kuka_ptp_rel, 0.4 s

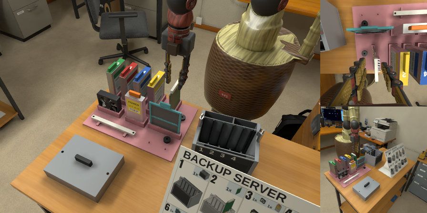R joints 13 -1 32 110 1 39 -28, 461 -96 202, 0 0 -100, 25 -97 0, 36. Torso joints 248. Camera 991 269 737, -54 -43 -72, -64 77 2

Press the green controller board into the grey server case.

PTP_REL {A1 -0.12, A2 1.08, A3 0.94, A4 -0.18, A5 0.02, A6 -1.82, A7 0.09}
